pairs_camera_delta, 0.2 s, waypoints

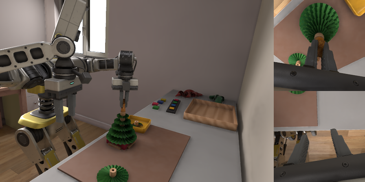R -222 76 545, -8 96 26, -28 23 -93, 46. L -61 61 793, -8 96 26, 97 1 23, 9. Base. Camera 471, 7 -96 -26

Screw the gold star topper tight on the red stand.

R: position x=+0 y=+0 z=+0 | L: position x=+0 y=+0 z=+0 grip=+40
